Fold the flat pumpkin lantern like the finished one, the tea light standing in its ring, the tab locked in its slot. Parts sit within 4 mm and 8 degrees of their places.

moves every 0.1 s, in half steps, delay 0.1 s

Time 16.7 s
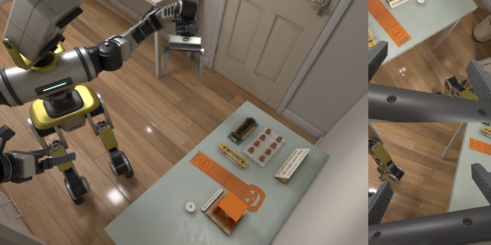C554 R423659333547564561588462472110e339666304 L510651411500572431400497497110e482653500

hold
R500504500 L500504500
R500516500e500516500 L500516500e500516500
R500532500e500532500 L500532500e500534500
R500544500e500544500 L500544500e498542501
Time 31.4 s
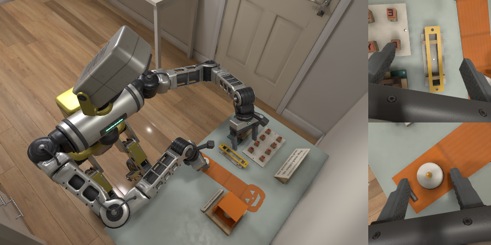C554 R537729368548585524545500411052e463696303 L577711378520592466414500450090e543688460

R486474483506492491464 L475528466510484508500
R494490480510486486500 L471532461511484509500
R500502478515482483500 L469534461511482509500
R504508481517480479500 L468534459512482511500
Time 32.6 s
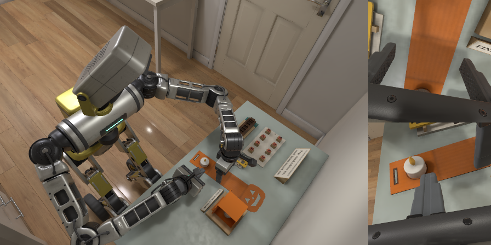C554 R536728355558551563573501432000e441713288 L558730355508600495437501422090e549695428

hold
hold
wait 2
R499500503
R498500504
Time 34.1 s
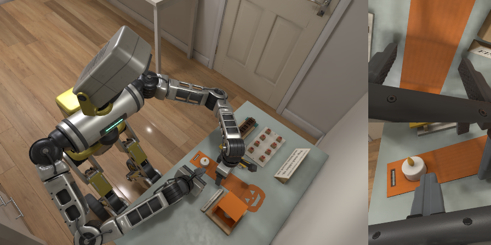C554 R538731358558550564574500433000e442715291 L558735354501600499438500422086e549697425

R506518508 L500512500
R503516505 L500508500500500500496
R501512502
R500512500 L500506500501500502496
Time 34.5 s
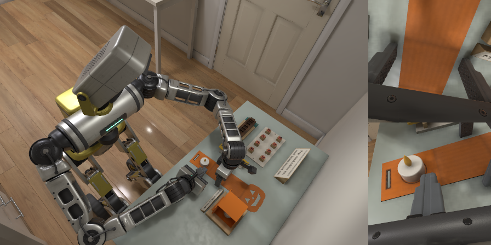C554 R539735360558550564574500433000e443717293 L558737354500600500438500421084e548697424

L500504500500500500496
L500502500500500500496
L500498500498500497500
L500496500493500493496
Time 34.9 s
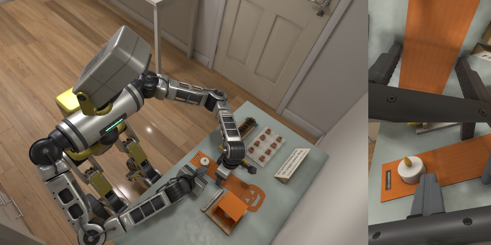C554 R539735361559549564574500433000e443718293 L558737354500600500438500421076e548697424

L501490502486500483500
L501484502482500476496
L499482503479500473500
L498484501478500471496
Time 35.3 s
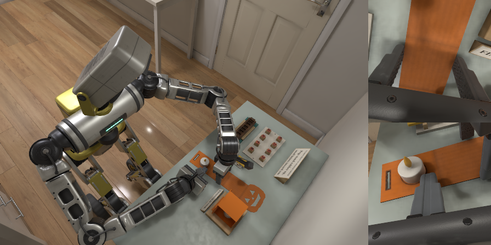C554 R539735361559549564574500433000e443718293 L558735354512599490438500422068e548697430

L497484502478500471500
L495484503477500472496
L493484504477500472500
L494484506479500473496
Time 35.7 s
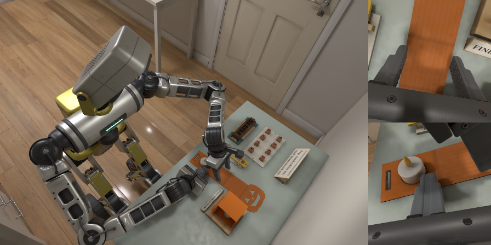C554 R539735361559549564574500433000e443718293 L557731355533591474438500422060e548698439

L494486506479500473500
L492488506477500472496
L492488506477500472500
L493488507480500475496
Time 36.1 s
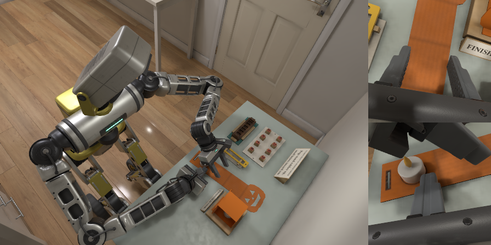C554 R539735361559549564574500433000e443718293 L555728356551576459438500422052e546699447

L494492506488500482500
L497496502492500488496
L500500500498500497500
L503504498504500507496
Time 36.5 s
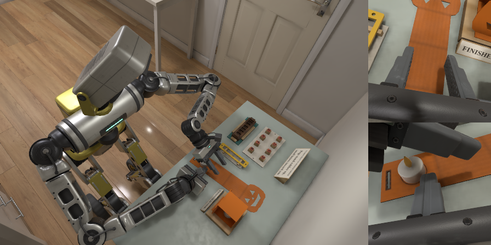C554 R539735361559549564574500433000e443718293 L554726357561562451438500422044e544700452

L507506496510500515500
L508510494516500520496
L510512493518500524500
L510512493520500525496
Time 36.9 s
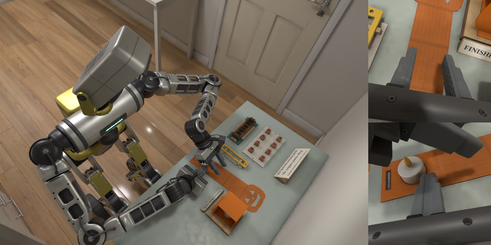C554 R539735361559549564574500433000e443718293 L555728357553573458438500422036e546699448

L507512493520500525500
L507514496520500525496
L507514496518500524500e508490468
L505512497516500520496
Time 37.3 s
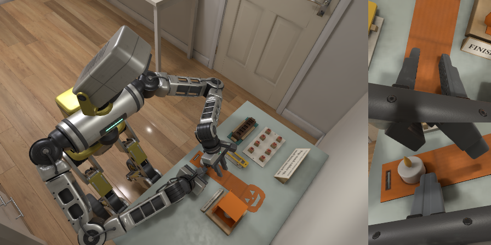C554 R539735361559549564574500433000e443718293 L557730355540586468438500421028e547699442

L503510498513500515500
L501506497509500510540
L502504499503500505540
L502502499501500502540
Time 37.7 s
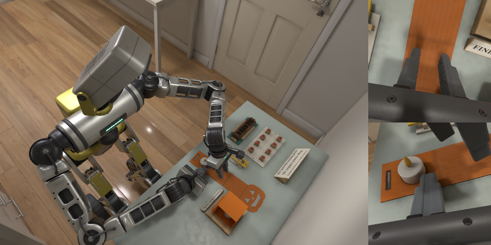C554 R539735361559549564574500433000e443718293 L557732355528593477438500421041e548697437

L501500502500500500520
L500500500
hold
hold
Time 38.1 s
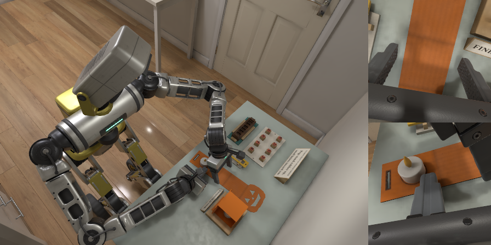C554 R539735361559549564574500433000e443718293 L557732355528593477438500422084e548697437

hold
L502504499506500506500
L502508499511500512500
L503510498515500519500
L503512498520500525500
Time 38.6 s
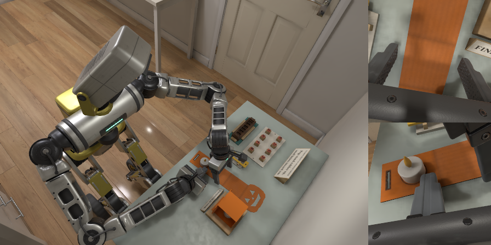C554 R539735361559549564574500433000e443718293 L557733355522596483438500421084e548697435

L503512498521500527500
L502512499521500524500
L502512499515500519500
L502514499508500512500
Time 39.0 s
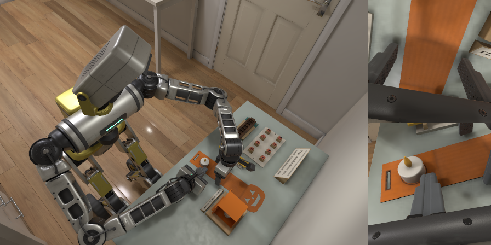C554 R539735361559549564574500433000e443718293 L558736354503600498438500421084e549697426

L502514499
L500510500
L500506500
hold
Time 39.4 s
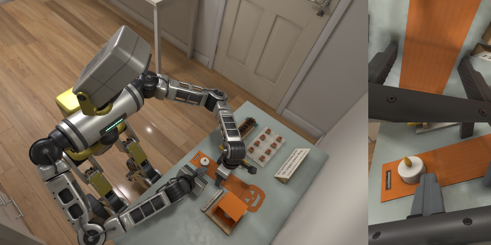C554 R539735361559549564574500433000e443718293 L558737354500600500438500422084e548697424

L500506500500500500496
hold
hold
L500506500500500500496
hold
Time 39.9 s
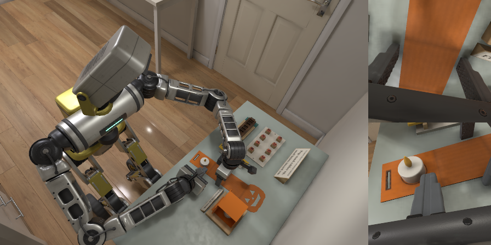C554 R539735361559549564574500433000e443718293 L558737354500600500438500422077e548697424

L500506500500500500496
hold
L502506499500500500496
hold
L502506499500500500496
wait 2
L500504500
L500502500
L500500500498500497500
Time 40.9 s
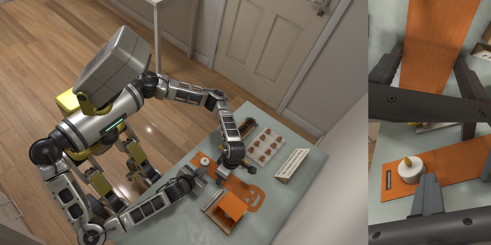C554 R539735361559549564574500433000e443718293 L558737354500600500438500422071e548697424

L500496500493500490500
L500490500487500480500
L500486500480500475500
L498484501477500472500
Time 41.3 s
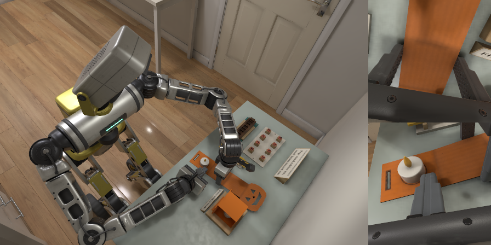C554 R539735361559549564574500433000e443718293 L558736354508600494438501422071e549697427

L497482502478500471500
L495482503478500471500
L495484503477500472500
L493484504477502472500
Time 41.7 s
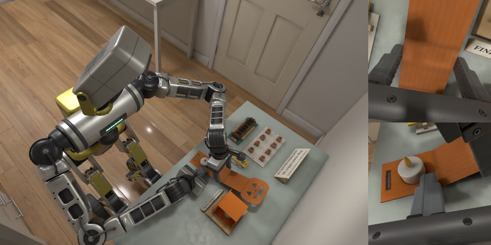C554 R539735361559549564574500433000e443718293 L557732355530593477438501421071e548697437

L493484507477500470500
L491486508477500470500
L491488508478500471500
L491490508479502473500
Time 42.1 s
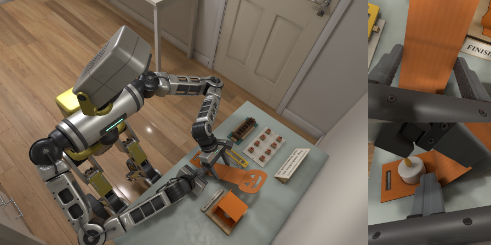C554 R539735361559549564574500433000e443718293 L556728356550577461438500421071e546699446

L491490508480502475500
L493494507488500482500
L495498503493500490500
L498502501500500500505
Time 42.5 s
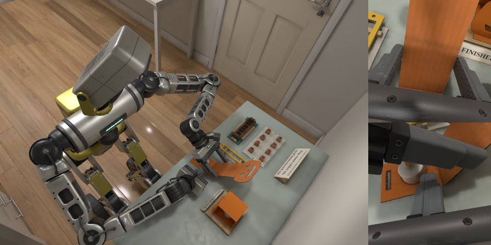C554 R539735361559549564574500433000e443718293 L554725358564559450438500421071e544701452

L502504499507500507500
L505510497513500515500
L508512494517500522500e511484481
L510514493521500524500
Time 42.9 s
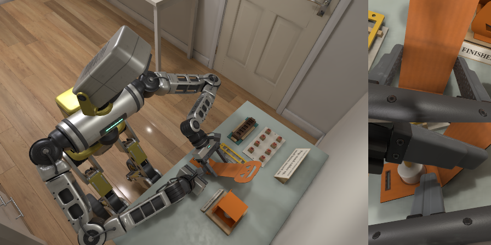C554 R539735361559549564574500433000e443718293 L554726357561564452438500421071e544700451

L510514493522500526500
L508514494521500527500
L508514494520500525500
L508514494520500523500
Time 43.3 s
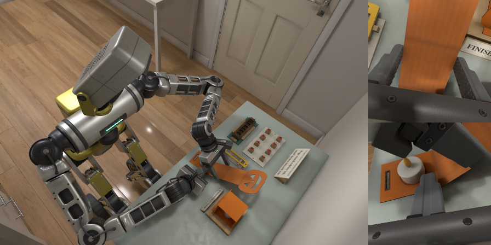C554 R539735361559549564574500433000e443718293 L556729356546581464438500421071e547698445

L507512496517500522500
L505510497513500515500
L503506498507500510513
hold
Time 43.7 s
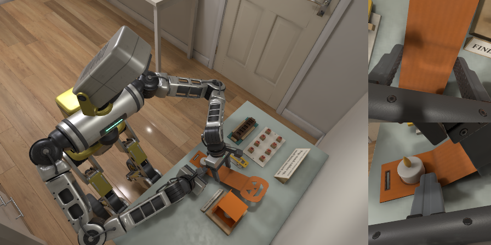C554 R539735361559549564574500433000e443718293 L557732355531592476438500422071e548697438

L502500499
hold
hold
hold
L498494501
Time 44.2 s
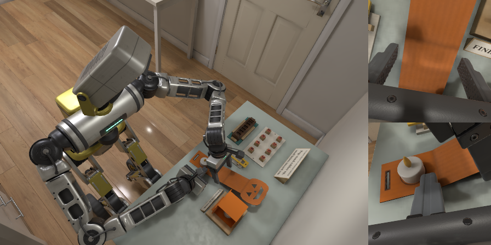C554 R539735361559549564574500433000e443718293 L557732355530593476438500422084e548697438

L496486505501498502500
L497476509501494504500
L497472514500486510496
L501472519497474521500
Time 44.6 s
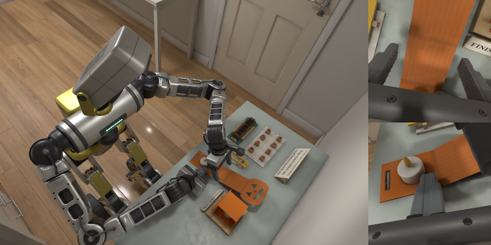C554 R539735361559549564574500433000e443718293 L556728356528593478441498420084e548696438

L507476524495464532496
L513482527495454539496
L518488527494446545496
L517492522494444548496
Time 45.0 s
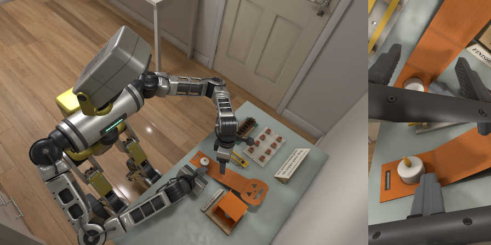C554 R539735361559549564574500433000e443718293 L559723362506598480476482405075e548694441

L516494520494444548496
L517496518494444548496
L519496514493444546496
L520496508494446545496
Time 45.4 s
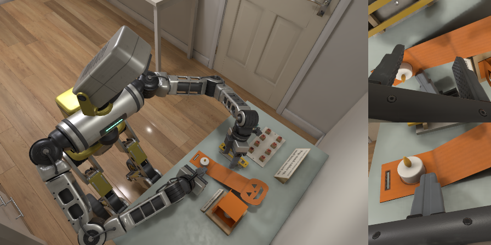C554 R539735361559549564574500433000e443718293 L562721366484595473520476405067e547695443

L521498505495446547496
L520498501494444548496
L522496497493444546496
L526496492493444546496
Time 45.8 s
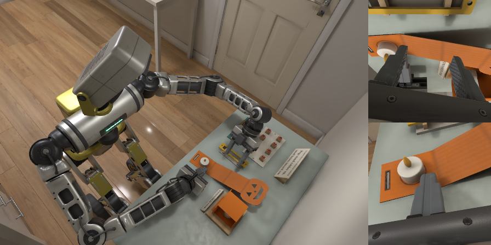C554 R539735361559549564574500433000e443718293 L566721367466584458564488424059e547697446

L530496487494444548496
L532498483495444547496
L533498478494444545495
L538498474493444546500
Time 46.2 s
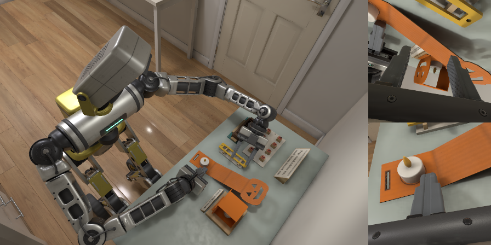C554 R539735361559549564574500433000e443718293 L573720364461568438590513458050e546699448

L541498472494444548500
L541498468494444548500
L540500466494444545500
L539502469494450541500
